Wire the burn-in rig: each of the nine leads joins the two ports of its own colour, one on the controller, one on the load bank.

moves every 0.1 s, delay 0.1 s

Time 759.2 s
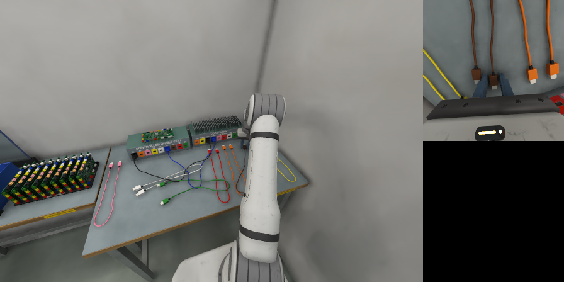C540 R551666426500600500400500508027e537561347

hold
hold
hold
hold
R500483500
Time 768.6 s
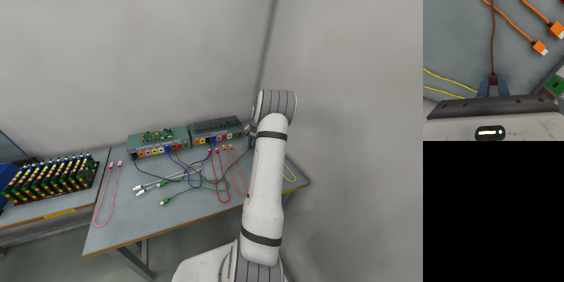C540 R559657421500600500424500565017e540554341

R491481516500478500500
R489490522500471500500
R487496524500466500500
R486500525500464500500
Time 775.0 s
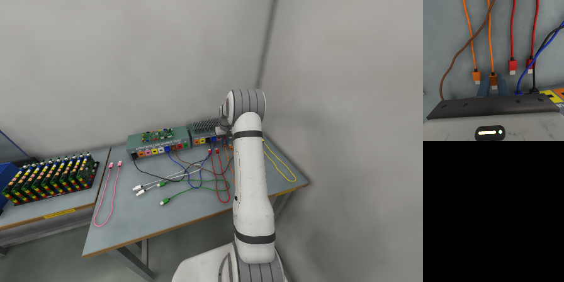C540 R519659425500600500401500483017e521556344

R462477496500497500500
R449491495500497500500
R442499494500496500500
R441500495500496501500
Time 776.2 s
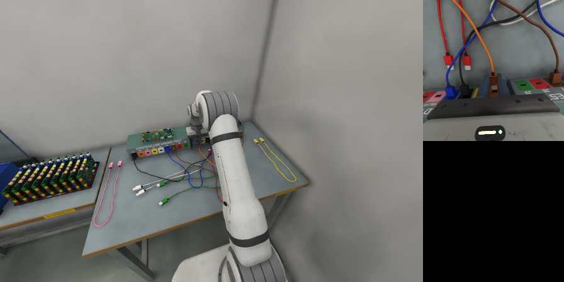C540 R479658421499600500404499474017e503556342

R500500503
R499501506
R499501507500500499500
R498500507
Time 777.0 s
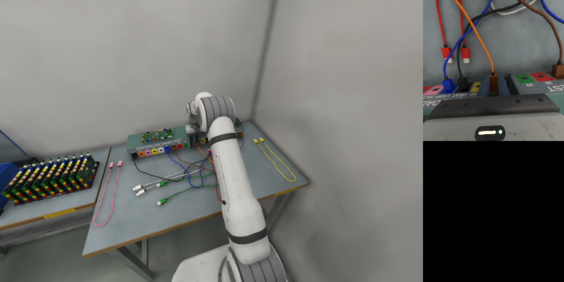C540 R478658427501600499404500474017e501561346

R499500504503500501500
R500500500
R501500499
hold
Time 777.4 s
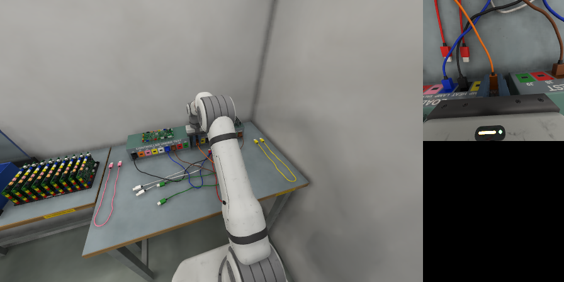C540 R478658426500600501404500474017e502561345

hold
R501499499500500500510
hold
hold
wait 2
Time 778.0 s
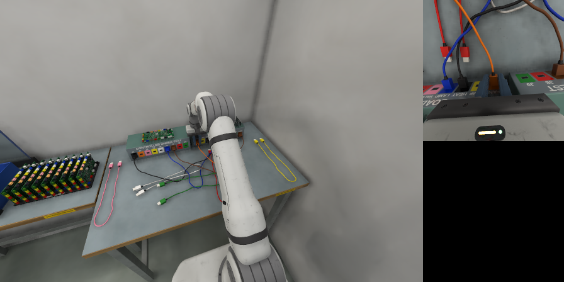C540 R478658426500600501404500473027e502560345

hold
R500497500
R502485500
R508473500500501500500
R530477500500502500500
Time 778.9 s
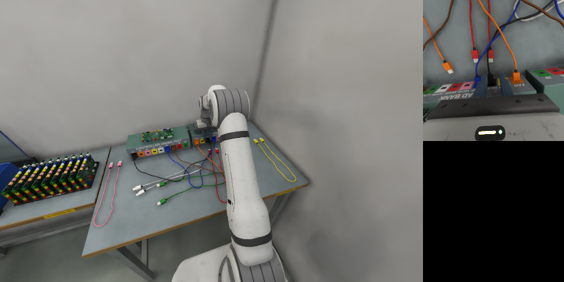C540 R500649427500600500402500479027e515554342

R564500502500505500500
R557499501500504500500
R545499501500503499500
R525500500
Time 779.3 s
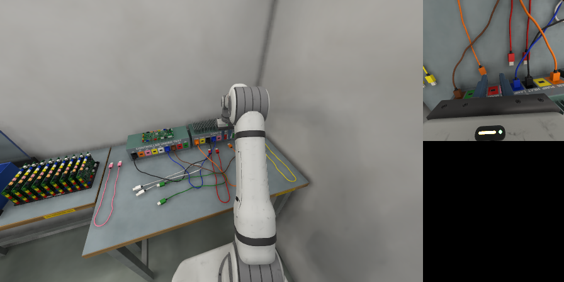C540 R524649427499600500401499484027e524553342

R508500500
R501500500500500500500
hold
hold
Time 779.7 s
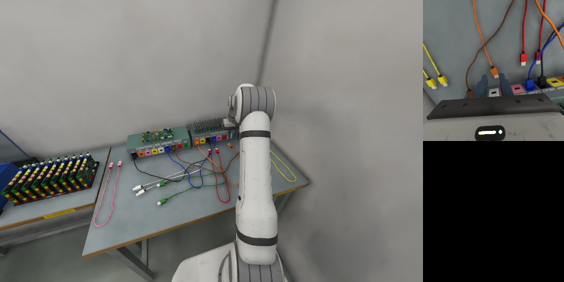C540 R530649427500600500401500486027e527554342

R499507503500488500500
R499516505500478500500
R499528505500478500500
R499535503500484500500
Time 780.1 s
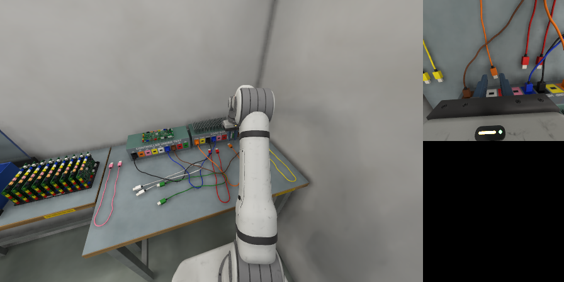C540 R530654429500600500406500466027e527557345

R499532501500492500500
R500524500500498500473
R500512500
hold
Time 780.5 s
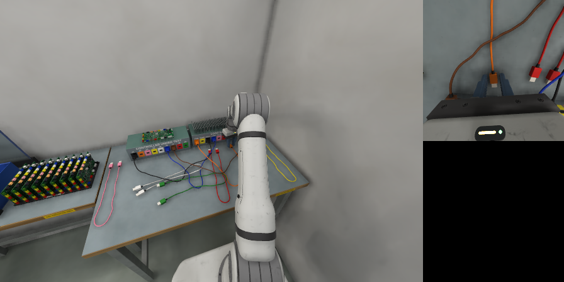C540 R530666429500600500410500456027e527561349

hold
hold
hold
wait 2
R500483500
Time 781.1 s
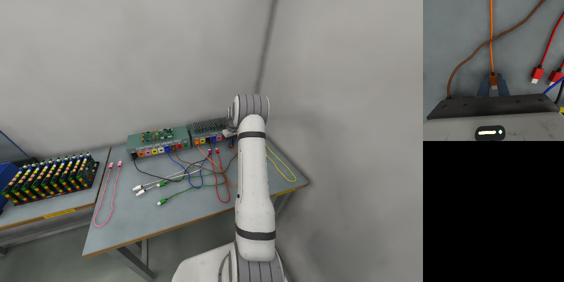C540 R530666429500600500410500457017e527561349

R498467499
R484461495
R468468491500501500500
R450481486
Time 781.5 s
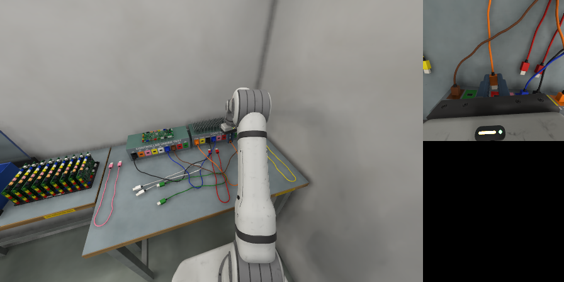C540 R525654428500600500410500457017e525556345

R440492483500502500500
R435499482500503500500
R434500482
R434500482500502500500
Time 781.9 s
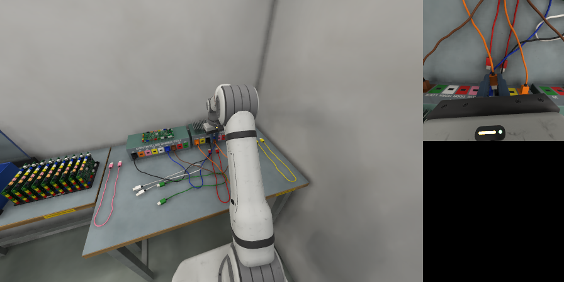C540 R496651420500600501408501460017e511551338

R435500481499502500500
R435500481499502501500
R435500482500502501500
R434500482500502501500
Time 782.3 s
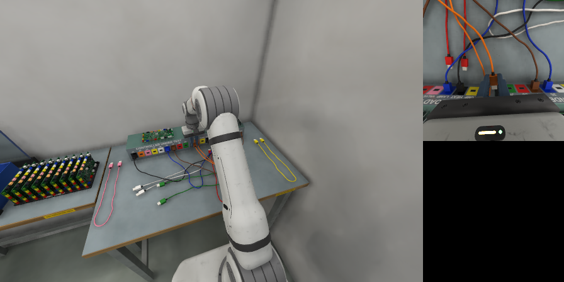C540 R468651412500600500407500463017e498551335

R434500482500502500500
R435500482500503500500
R435500482
R435499482500502501500
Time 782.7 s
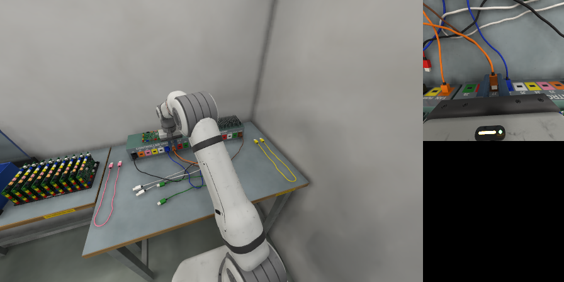C540 R440651405501600500406501466017e485556332

R436500482500502501500
R440500483500502501500
R445500485500502501500
R454502487
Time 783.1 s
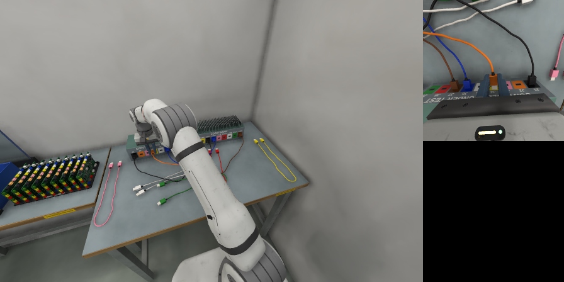C540 R414651398500600500405500469017e472563331

R463506490500501500500
R477514494
R491521498
R499515500
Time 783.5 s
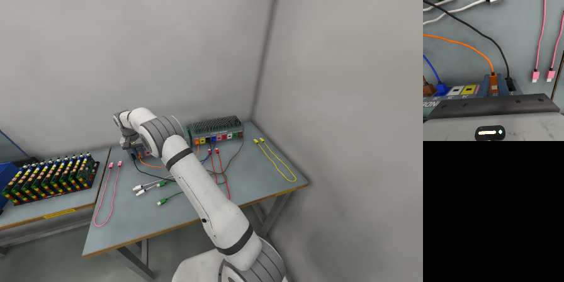C540 R403655395500600500405500470017e466569331

hold
hold
hold
R500500500
R500501501
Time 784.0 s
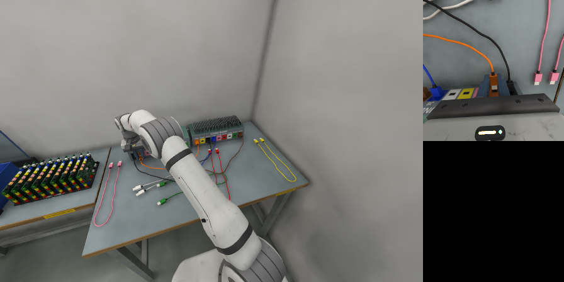C540 R403658395500600500405500470017e465571331

R499501504
R498501506
R498501507
R497500509
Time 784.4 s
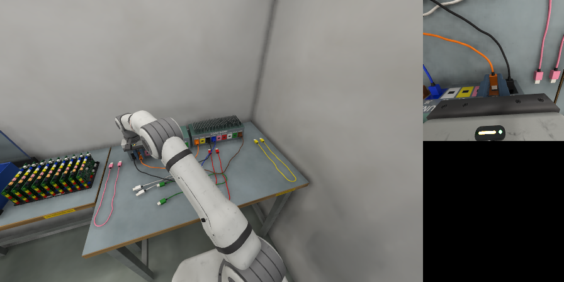C540 R403658397500600500405500470017e464572332

R495499514
R495500516501501500500
R496500512
R498501506
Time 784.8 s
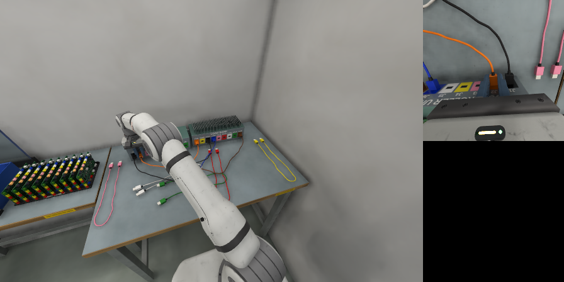C540 R401658401501600499404501470017e463578336

R500501501
R501500499
R501500498
hold
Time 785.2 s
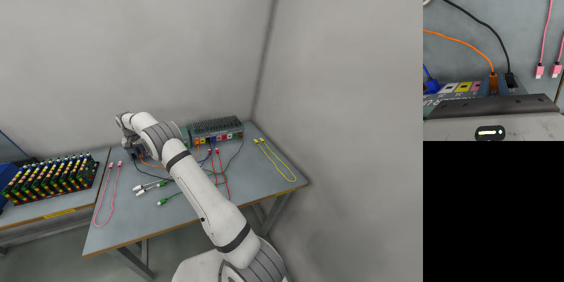C540 R402658400500600501404500471017e463576334

hold
R501500498499500500510
hold
hold
hold
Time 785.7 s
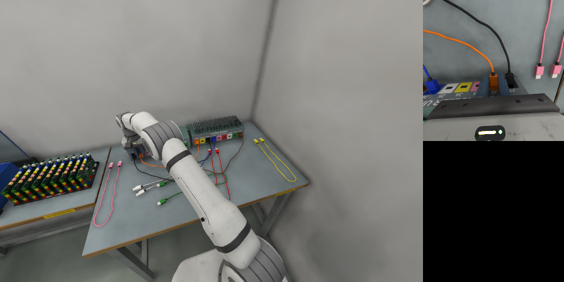C540 R402658400500600500404500470027e463576334

R501491500
R503477501
R517473503
R540483507500501500500
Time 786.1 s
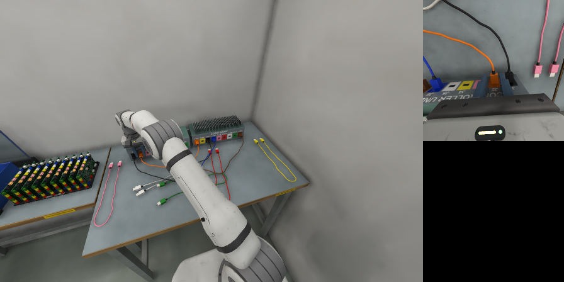C540 R403652400500600500404500470027e466572333

R558493511500502500500
R564497511
R563499510500501500500
R563500511500502499500
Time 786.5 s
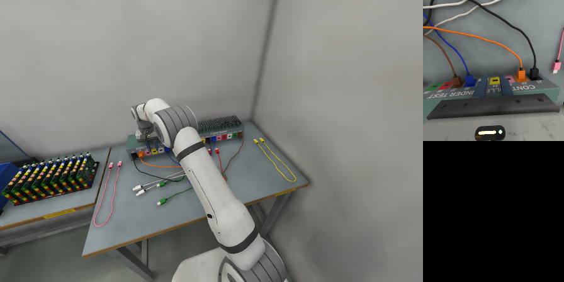C540 R427649404499600500404500472027e480559333

R564500511500502499500
R564499511500502500500
R563499511500502500500
R563499511
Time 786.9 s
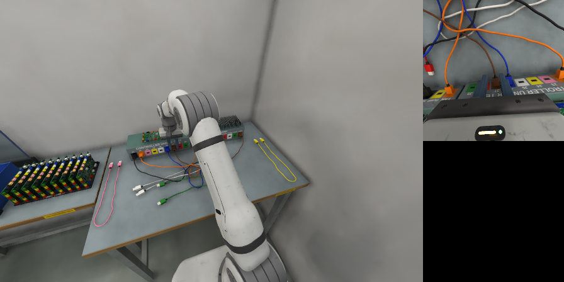C540 R451649408499600500403500475027e491553333

R563500511500501499500
R563499511500502499500
R563500512
R563500512500502500500
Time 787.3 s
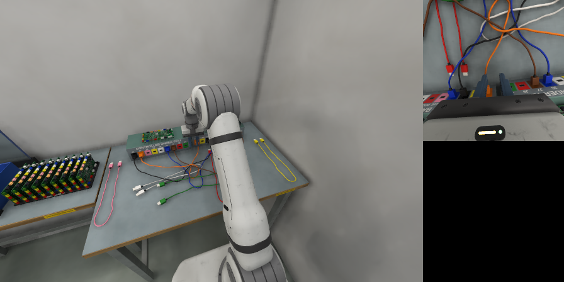C540 R481649414500600500403500477027e506549334

R561500511500502500500
R555499509
R539500506500501499500
R518500503
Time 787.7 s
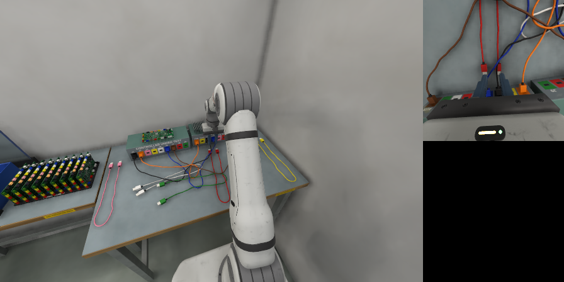C540 R506649418500600500402500479027e516548336

hold
hold
hold
R501504497504500501500
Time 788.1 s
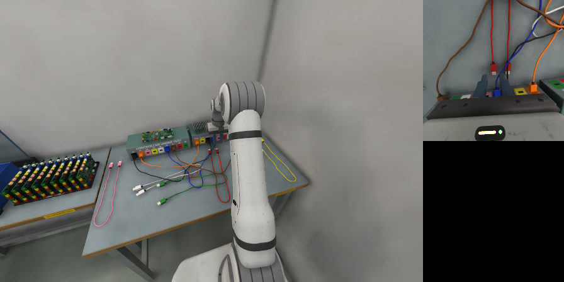C540 R508649418500600500402500480027e517548336

R502509494508500502500
R503512491511500503500
R503516491513501503500
R502524496509501501500
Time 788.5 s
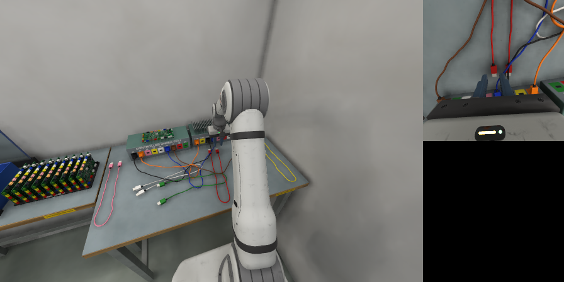C540 R509654416497599512402500480027e518544330

R500529502504500500500
R499528505
R499520503500500500473
R499509501
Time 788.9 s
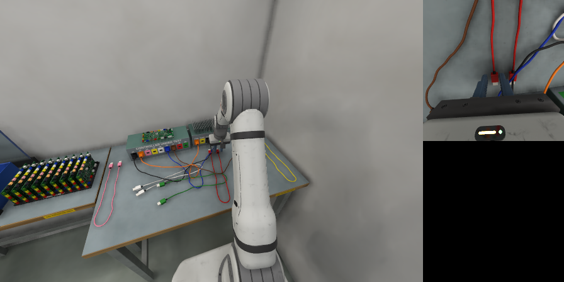C540 R509665416497598518402500480027e518548335

R497502501
R498500500
hold
hold
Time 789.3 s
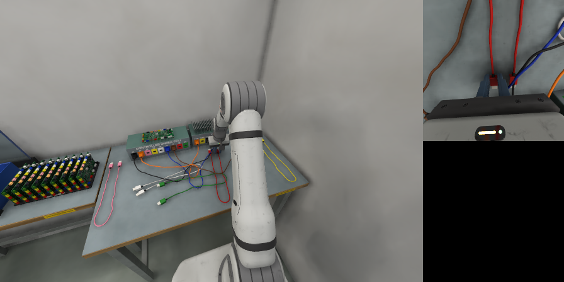C540 R508666417497598518402500480017e517548336

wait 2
R502493493
R503484487
R502471489
R500464496
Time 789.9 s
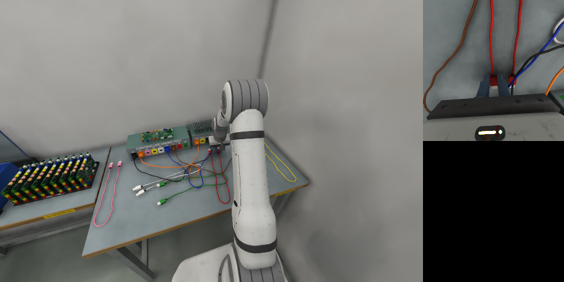C540 R509662413497598519402500480017e518544330

R500465500
R500470500
R500482500
hold
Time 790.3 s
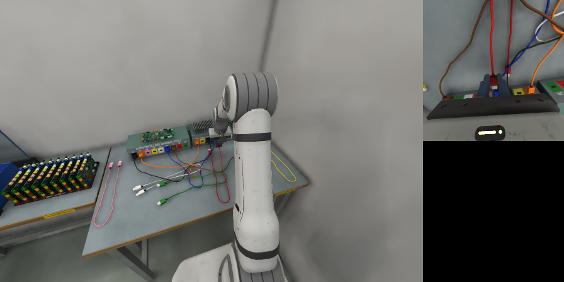C540 R509649413497598519402500480017e519540325

hold
hold
R507501510500499500500
R515503522500498500500
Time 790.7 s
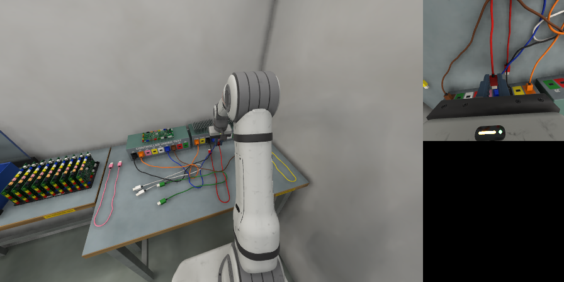C540 R509648413497598518402500480017e519540326

R522505533500497500500
R525507537500496500500
R524511534500496500500
R519515528500497500500
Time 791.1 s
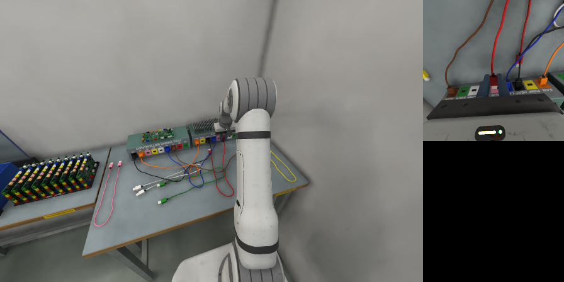C540 R519650427496598517403500475017e523549337

R511517516
R504517505
R501511500
hold
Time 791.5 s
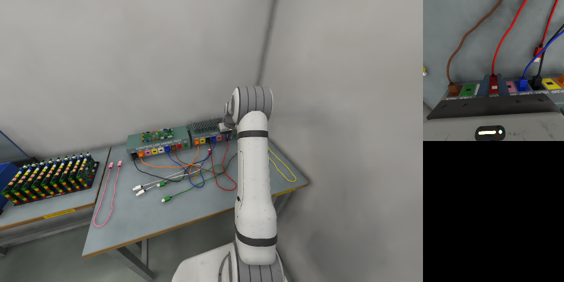C540 R523657433495598517404500474017e525553342

hold
hold
hold
R499500503
R498501506
